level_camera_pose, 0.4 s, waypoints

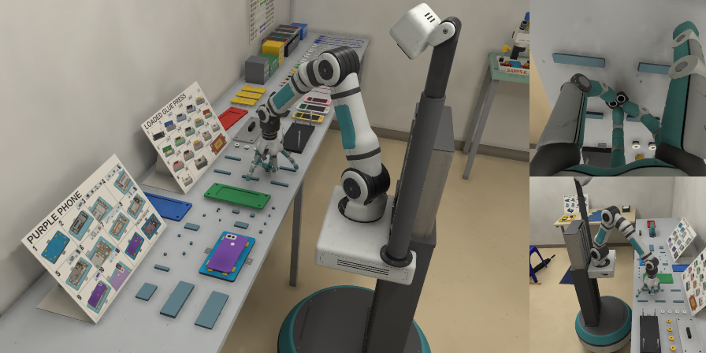R 26 1007 1505, 0 100 0, -39 0 92, 17, tips 0 -17 133, 103 -33 137, 9 13 133, -9 13 133, -102 -33 137. Base. Camera 1033, 0 57 82, 100 -1 0
R507752626500600500461500592017t500500500i500500500m500500500r500500500l500500500 B500500500

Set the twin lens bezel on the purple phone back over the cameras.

R499743603500600500417500557002t500504498i499500501m500497499r500497499l501500501
